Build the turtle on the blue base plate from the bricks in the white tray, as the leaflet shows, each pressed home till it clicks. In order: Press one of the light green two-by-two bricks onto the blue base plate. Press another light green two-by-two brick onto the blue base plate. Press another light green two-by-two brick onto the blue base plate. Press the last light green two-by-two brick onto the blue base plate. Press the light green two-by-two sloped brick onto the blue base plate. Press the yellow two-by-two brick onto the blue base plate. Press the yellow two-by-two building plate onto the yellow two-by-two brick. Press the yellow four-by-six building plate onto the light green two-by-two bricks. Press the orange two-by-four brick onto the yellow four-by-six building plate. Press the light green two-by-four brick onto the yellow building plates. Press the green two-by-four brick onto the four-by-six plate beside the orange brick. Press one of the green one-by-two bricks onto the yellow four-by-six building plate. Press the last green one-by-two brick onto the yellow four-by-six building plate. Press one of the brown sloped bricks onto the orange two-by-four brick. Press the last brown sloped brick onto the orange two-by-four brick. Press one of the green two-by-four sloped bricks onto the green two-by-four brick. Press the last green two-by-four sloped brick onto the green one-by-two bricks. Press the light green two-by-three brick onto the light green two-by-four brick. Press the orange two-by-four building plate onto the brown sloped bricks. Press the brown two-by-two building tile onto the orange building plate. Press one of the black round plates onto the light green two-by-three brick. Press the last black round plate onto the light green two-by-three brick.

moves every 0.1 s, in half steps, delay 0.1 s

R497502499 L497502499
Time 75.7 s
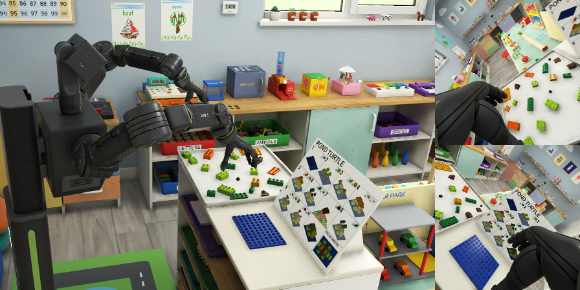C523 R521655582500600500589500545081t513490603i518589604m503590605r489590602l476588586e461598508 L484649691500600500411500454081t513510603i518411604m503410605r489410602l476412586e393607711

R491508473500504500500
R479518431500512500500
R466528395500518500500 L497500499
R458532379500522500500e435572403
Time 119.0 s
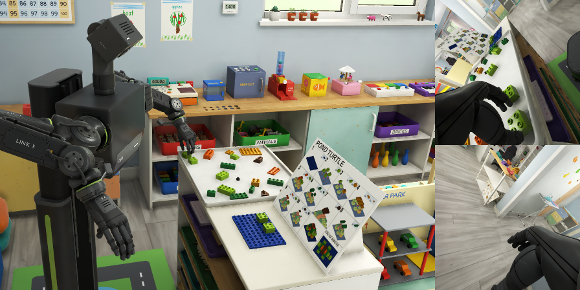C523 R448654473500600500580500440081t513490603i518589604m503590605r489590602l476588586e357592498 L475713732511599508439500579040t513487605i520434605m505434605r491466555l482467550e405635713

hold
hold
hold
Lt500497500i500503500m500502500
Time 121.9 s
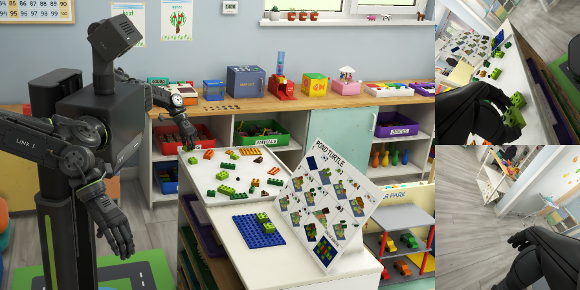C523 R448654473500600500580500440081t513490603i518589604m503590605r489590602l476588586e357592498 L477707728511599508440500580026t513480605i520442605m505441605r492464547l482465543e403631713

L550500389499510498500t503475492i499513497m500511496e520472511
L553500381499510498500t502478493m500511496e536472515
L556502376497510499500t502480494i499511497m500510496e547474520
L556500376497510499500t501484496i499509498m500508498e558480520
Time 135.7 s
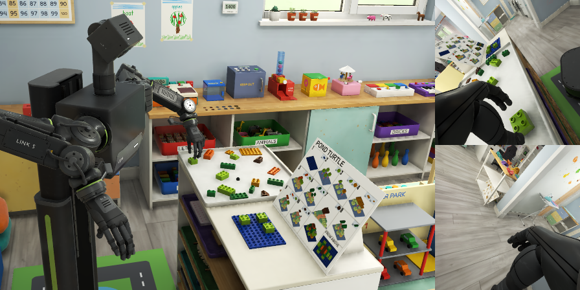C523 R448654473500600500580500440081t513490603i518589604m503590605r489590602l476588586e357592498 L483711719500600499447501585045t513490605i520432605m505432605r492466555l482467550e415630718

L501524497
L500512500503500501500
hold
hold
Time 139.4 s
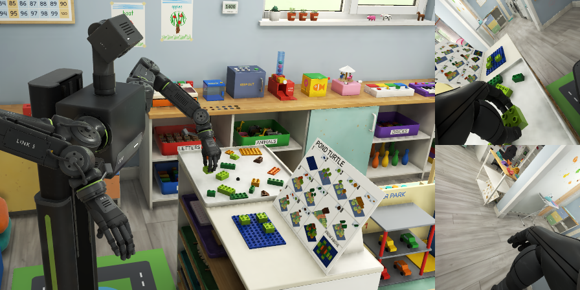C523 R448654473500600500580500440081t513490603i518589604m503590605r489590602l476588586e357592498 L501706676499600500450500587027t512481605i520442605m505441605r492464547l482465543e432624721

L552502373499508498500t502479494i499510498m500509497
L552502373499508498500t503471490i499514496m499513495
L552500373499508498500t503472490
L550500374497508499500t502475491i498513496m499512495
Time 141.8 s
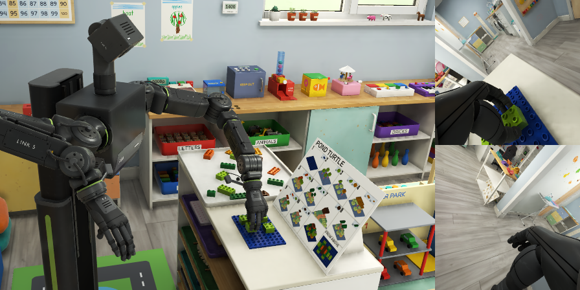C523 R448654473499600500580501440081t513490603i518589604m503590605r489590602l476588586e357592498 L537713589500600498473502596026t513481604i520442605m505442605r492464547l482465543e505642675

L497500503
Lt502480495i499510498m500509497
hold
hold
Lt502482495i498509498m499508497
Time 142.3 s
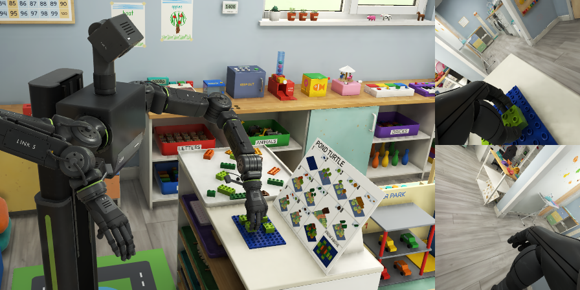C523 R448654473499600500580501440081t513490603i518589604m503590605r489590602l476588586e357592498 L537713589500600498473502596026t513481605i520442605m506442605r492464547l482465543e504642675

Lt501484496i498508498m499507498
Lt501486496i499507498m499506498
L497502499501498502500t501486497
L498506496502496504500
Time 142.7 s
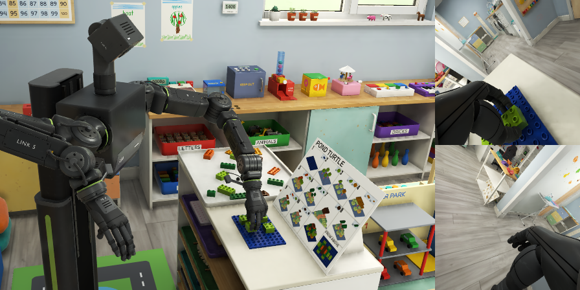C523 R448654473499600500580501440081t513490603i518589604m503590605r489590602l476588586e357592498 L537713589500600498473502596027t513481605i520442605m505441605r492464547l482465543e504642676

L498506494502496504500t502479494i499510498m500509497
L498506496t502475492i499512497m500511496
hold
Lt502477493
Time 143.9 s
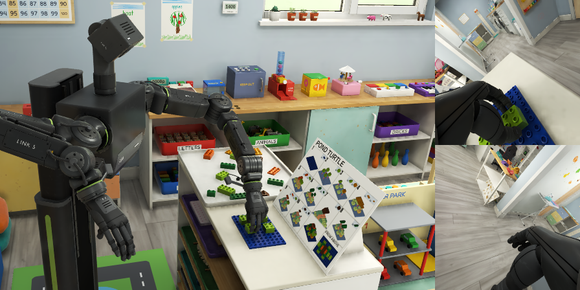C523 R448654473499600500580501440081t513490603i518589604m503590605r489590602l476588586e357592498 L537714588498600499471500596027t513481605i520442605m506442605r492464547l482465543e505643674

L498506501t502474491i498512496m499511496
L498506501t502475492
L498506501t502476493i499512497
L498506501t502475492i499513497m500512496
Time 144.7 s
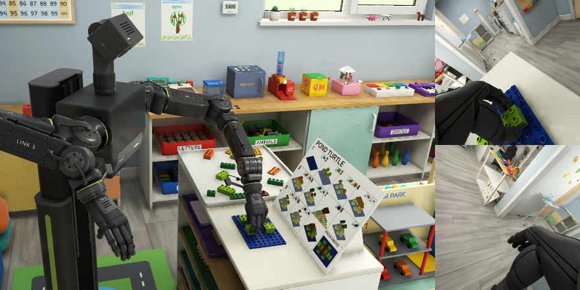C523 R448654473499600500580501440081t513490603i518589604m503590605r489590602l476588586e357592498 L537715588498600499471500596026t513481605i520442605m506442605r492464547l482465543e505644674

Lt502484496m499507498
L499506503t501486497i499507499
L499510503m500506498
L499514503t502483496i499508498m500507498
L499516503
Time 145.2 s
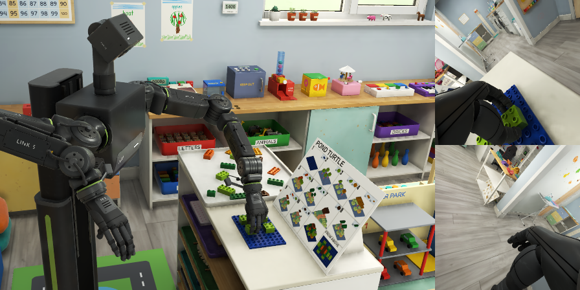C523 R448654473500600500580501440081t513490603i518589604m503590605r489590602l476588586e357592498 L537715588498600499471500596027t512481605i520442606m505441605r492464547l482465543e505644674

L499520503
L499520503t502480495i499509498m500509497
L499518503t502478494i499510498
L499518503t502476493i499511497m500510497
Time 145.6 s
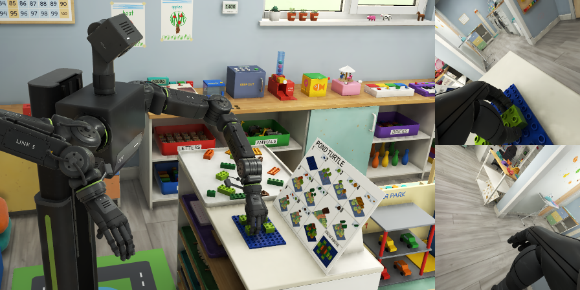C523 R448654473500600500580500440081t513490603i518589604m503590605r489590602l476588586e358592498 L537716588498600499471501596026t513481605i520442605m506442605r492464547l482465543e505644673

L499512503
L499504503t502477493m499510497
L499500503
L499500503
hold
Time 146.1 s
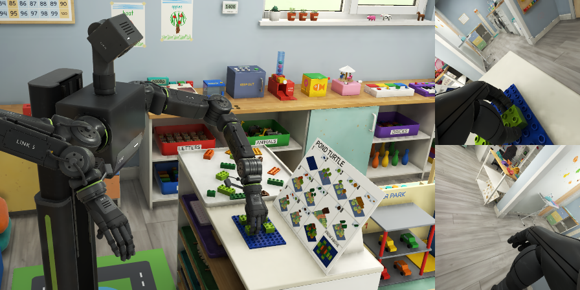C523 R448654473499600500580501440081t513490603i518589604m503590605r489590602l476588586e358592498 L537716588498600499471500596026t513481605i520442605m505442605r492464547l482465543e505644674

hold
Lt501488498i499506499m500505499
Lt500501500i500501500m500501500
Li500499500m500499500
Lt500501500i500498500m500498500
Lt500501500i500498500m500498500
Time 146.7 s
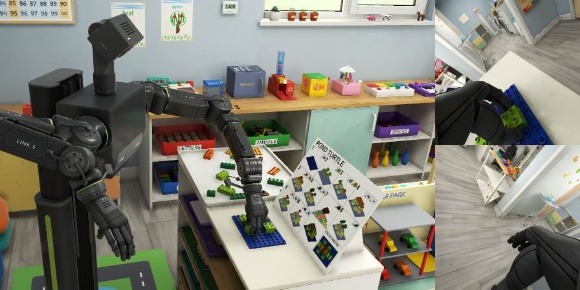C523 R448654473499600500580501440081t513490603i518589604m503590605r489590602l476588586e357592498 L537716588498600499471500596029t512483605i520441606m505441605r492464547l482465543e505644674

Lt500502500i500497500m500497500
Lt500505500i500495500m500495500r500502502l500501502
Li500495500r500502503
L498500501t500503500r500501506l501502505
Lr500501505l500501503
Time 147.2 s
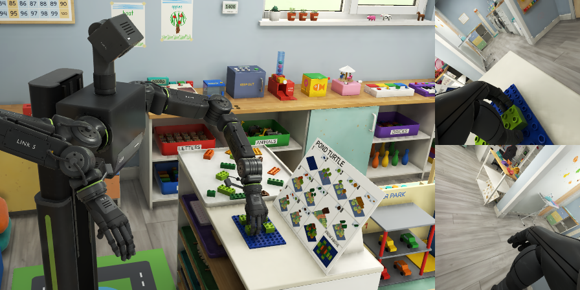C523 R448654473499600500580501440081t513490603i518589604m503590605r489590602l476588586e357592498 L537716588498600499471500596037t512486605i520436606m505436605r492465548l482465544e505644674

Ll500500503
Lr500500502l500500501
Lt500499500r500500502l501501502
hold
Ll500500501
hold
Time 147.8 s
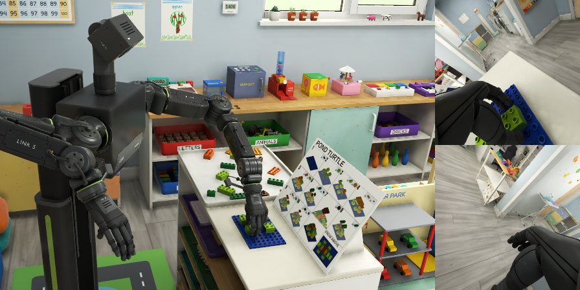C523 R448654473499600500580501440081t513490603i518589604m503590605r489590602l476588586e357592498 L537716588498600499471500596040t512487605i520434606m505434605r492466555l482467550e505644674

L498494501
L498484501
L498472501
L499466503
L499468503
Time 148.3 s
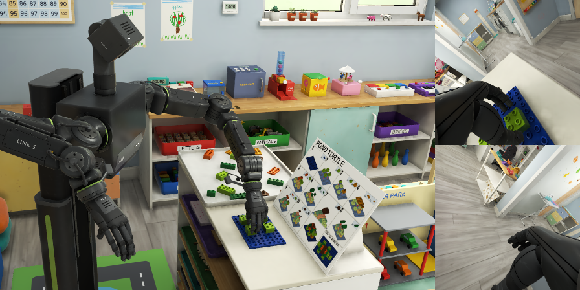C523 R448654473499600500580501440081t513490603i518589604m503590605r489590602l476588586e357592498 L537713588498600499471500596040t512487605i520434606m505434605r492466556l482467550e505643674

hold
L498492501
hold
hold
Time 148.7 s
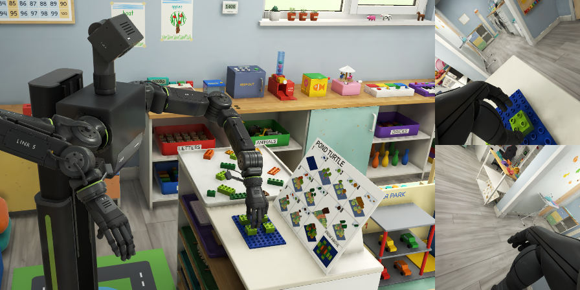C523 R448654473499600500580501440081t513490603i518589604m503590605r489590602l476588586e357592498 L537709588498600499471500596040t512487605i520434606m505434605r492466556l482467550e505641675

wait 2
Le493518505
Le482546509
Le474568511
Le468580506
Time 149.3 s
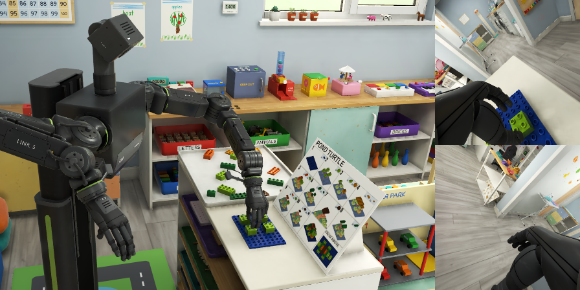C523 R448654473499600500580501440081t513490603i518589604m503590605r489590602l476588586e357592498 L537709588498600499471500596040t512487605i520434606m505434605r492466556l482467550e504644676

Le466582501
Le463582493
Le461582488
L501502502e459582480
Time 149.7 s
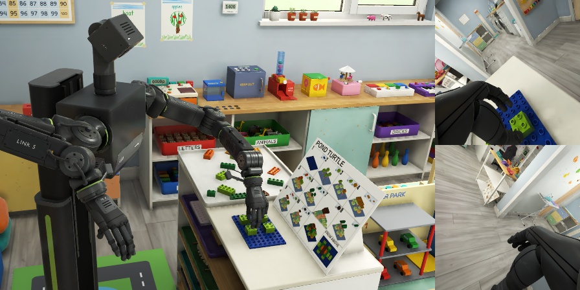C523 R448654473499600500580501440081t513490603i518589604m503590605r489590602l476588586e357592498 L537709588498600499471500596040t512487605i520434606m505434605r492466556l482467550e498658676

Le456584470
Le455582462
Le458570461
hold
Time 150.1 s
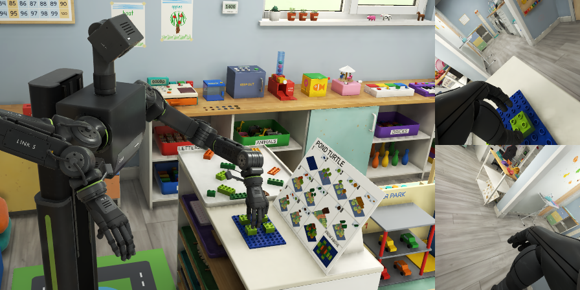C523 R448654473499600500580501440081t513490603i518589604m503590605r489590602l476588586e357592498 L537709588498600499471500596040t512487605i520434606m505434605r492466556l482467550e491672672

hold
L498502501
hold
hold
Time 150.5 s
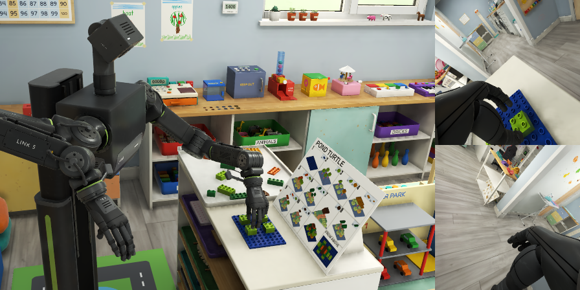C523 R448654473499600500580501440081t513490603i518589604m503590605r489590602l476588586e357592498 L537709588498600499471500596040t512487605i520434606m505434605r492466556l482467550e488677669

L507492527500496500500t500503500i500498500m500497500
L516486556499492498500
L526484591499488498500i500498500
L529488614500486496500
L531494630501484497500
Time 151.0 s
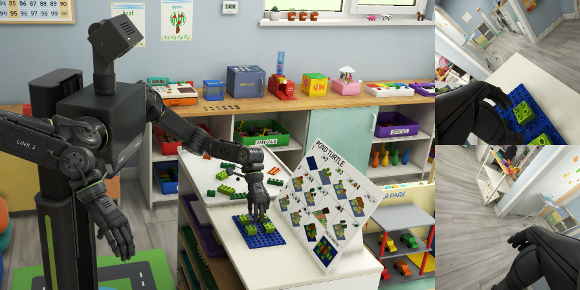C523 R448654473499600500580501440081t513490603i518589604m503590605r489590602l476588586e357592498 L539708593499600499468500595044t512489605i520433606m505432605r492466556l482467550e486676674

L529496635503482497500
L526498638503482497500
L523498637503482497500
L520498639502484495500
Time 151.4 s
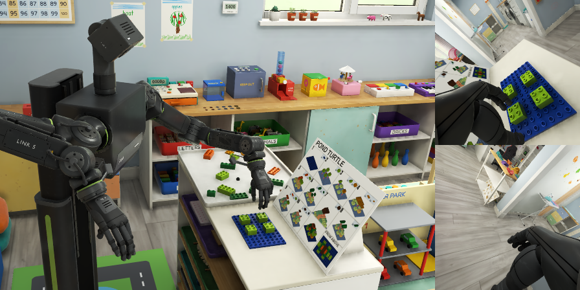C523 R448654473500600500580501440081t513490603i518589604m503590605r489590602l476588586e357592498 L544706615500600499460501591045t512490605i520432606m505432605r492466556l482467550e481671687

L515500638502484495500
L510500641503484497500
L505500640503482497500
L501498640503482497500
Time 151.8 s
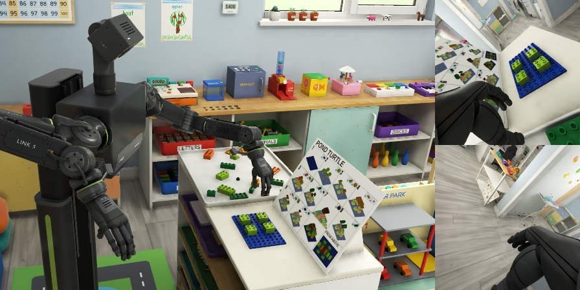C523 R448654473500600500580501440081t513490603i518589604m503590605r489590602l476588586e357592498 L548706641503600501450501586045t512490605i520432606m505432605r492466556l482467550e473664699

L496498640505482496500
L492498639505482496500
L489498638505484496500
L483498639504484498500e456436540
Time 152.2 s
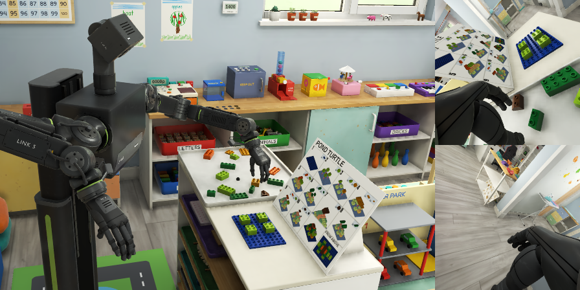C523 R448654473499600500580501440081t513490603i518589604m503590605r489590602l476588586e357592498 L548705665505600503441501581045t512490605i520432606m505432605r492466556l482467550e465655709

L478498638504482498500
L476498637504482498500
L472498634505482496500
L468498634505484496500
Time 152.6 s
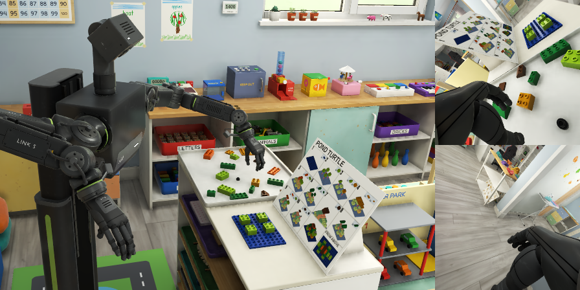C523 R448654473499600500580501440081t513490603i518589604m503590605r489590602l476588586e358592498 L545705689506600505433501574045t512490605i520432606m505432605r492466556l482467550e457644715

L462500634506484498500
L455500635504482498500
L453502634504482500500
L451502624504482500500
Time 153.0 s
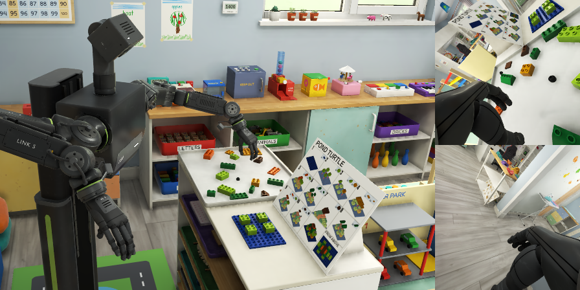C523 R448654473500600500580501440081t513490603i518589604m503590605r489590602l476588586e358592498 L539704711508599507426501568045t512490605i520432606m505432605r492466556l482467550e449645717

L454502611504484500500
L458502593504486498500
L465504574504490498500
L476504547
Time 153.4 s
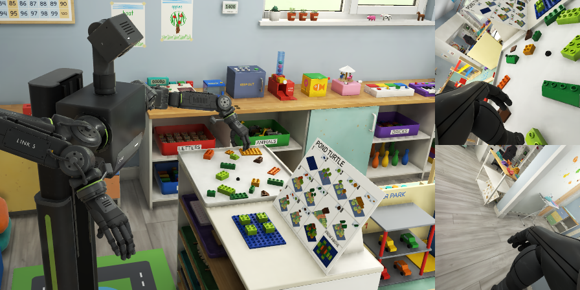C523 R448654473500600500580500440081t513490603i518589604m503590605r489590602l476588586e358592498 L532704731509599510420501560045t512490605i520432606m505432605r492466556l482467550e444649717

L487504522503496501500
hold
hold
hold
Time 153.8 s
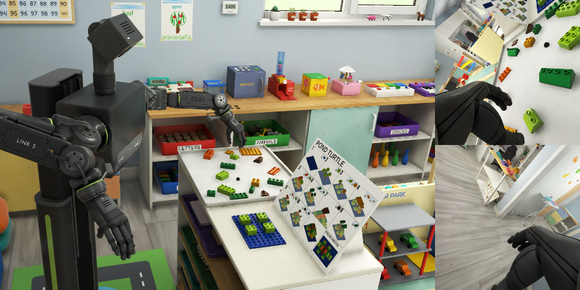C523 R448654473500600500580500440081t513490603i518589604m503590605r489590602l476588586e358592498 L529704737508599511419501558045t512490605i520432606m505432605r492466556l482467550e442650716

hold
hold
L501502497
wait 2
L501500497
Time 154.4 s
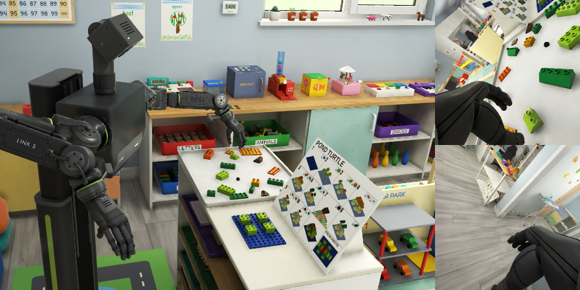C523 R448654473499600500580500440081t513490603i518589604m503590605r489590602l476588586e358592498 L529704737508599511419500558045t512490605i520432606m505432605r492466556l482467550e442650716

hold
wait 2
L496522491e499498503
L493542483
L494556485500502500500
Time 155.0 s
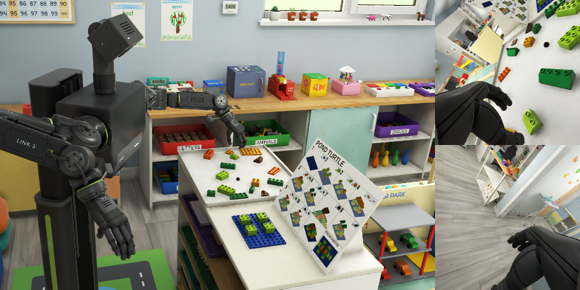C523 R448654473499600500580500440081t513490603i518589604m503590605r489590602l476588586e358592498 L529704736508599511419500558045t512490605i520432606m505432605r492466556l482467550e442650716

L496556491
L498548496
L499538498
L500524500
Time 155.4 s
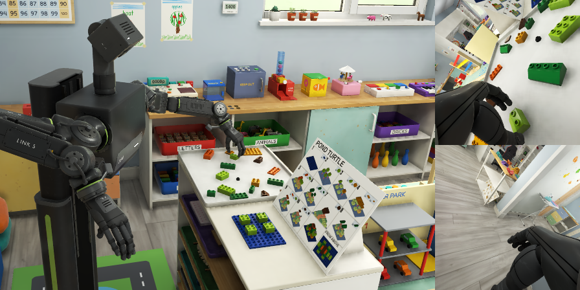C523 R448654473499600500580500440081t513490603i518589604m503590605r489590602l476588586e357592498 L528714734508599511419500559045t512490605i520432606m505432605r492466556l482467550e443653715

L500512500
hold
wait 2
Lt500494500i500506500m500506500
Lt500489500i500511500m500511500
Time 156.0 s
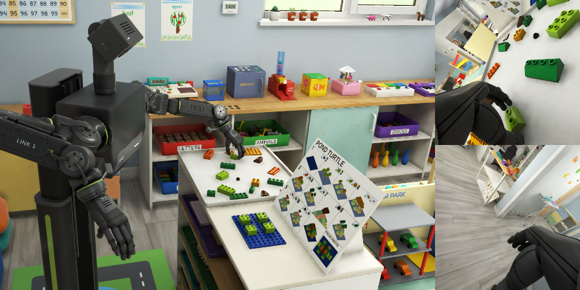C523 R448654473500600500580500440081t513490603i518589604m503590605r489590602l476588586e357592498 L528716734508599511419500559045t512490605i520432606m505432605r492466556l482467550e444654715

Lt501489499i499505500m500505499r500500499
Lt500499500i500502500m500501500r499500500
Lt500497499i500503499m500502499
Lt501482495i499513497m499511497r500500499l501500499
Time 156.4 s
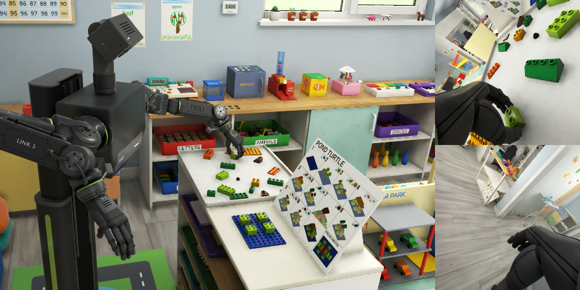C523 R448654473499600500580500440081t513490603i518589604m503590605r489590602l476588586e357592498 L528716734508599511419500559030t513481605i520438606m505438605r492466555l482467550e444654715

Lt504465486i498520494m499518493r501500497l501500498
Lt506459479i497522492m499520491
L499496498t506460480l501500498
L499484498t505461481r500500498l500500498
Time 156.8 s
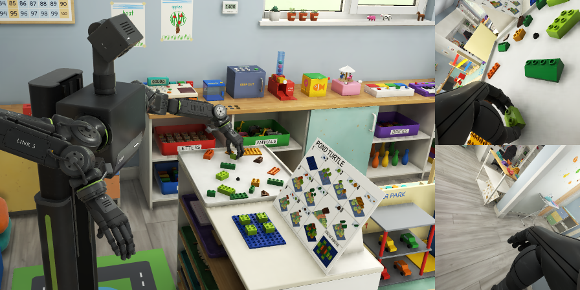C523 R448654473499600500580500440081t513490603i518589604m503590605r489590602l476588586e357592498 L528716734508599511419500559025t512480604i520442605m505441604r492466553l482467548e444654715

L500468500t504464483i499520493m500518493r500500498
L500452500t503470488i500517495m500515495r500500498l500500498
L500452500t502475491i500514496m500512496r500500498
Lt502481494i499511497m500509497r500500498l500499498
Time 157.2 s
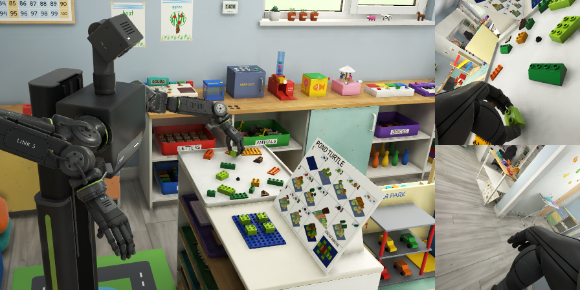C523 R448654473499600500580500440081t513490603i518589604m503590605r489590602l476588586e357592498 L529712734508599511419500559025t512479604i520442605m505441605r492467551l482467546e442653716

Lt501486496i499508498m500507498r500500498
Lt501488498i499507499m500506499r499499498l500499498
L500500500t501490498i499506499m500505499
Lt502487497m500506498l500499499
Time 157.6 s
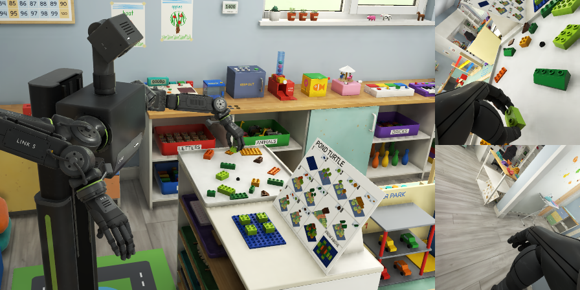C523 R448654473499600500580500440081t513490603i518589604m503590605r489590602l476588586e358592498 L528708734508599511419500559027t512481604i520442605m506441605r492466548l482466544e442651716

Lt502486497r500499499
R499500498 L499502498t502481495i499509498m499508497e502488504
R499496498 Lt502476492i499512496m499511496r500499500e501486502
R499488498e498486501 Lt502475492r500499500e503484501
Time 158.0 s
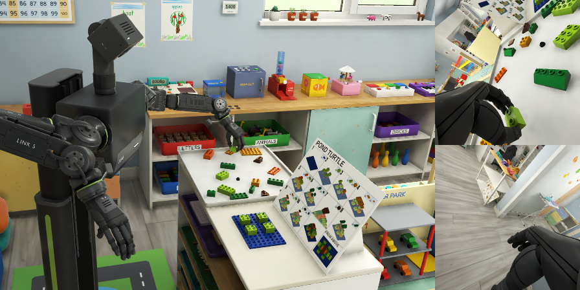C523 R448654473499600500580500440081t513490603i518589604m503590605r489590602l476588586e357592498 L528708734508599511419500559027t512481604i520442605m506441605r492465547l482465543e442651716

R500482500e498480501 Le506484498
R500476500e499472503 L500504500t503474492i498513497m500512496e507482495
R500470500e499464503 Lt503474491e509478494
R497464499e499460503 Lt503476492i498512497m499511496e509476494
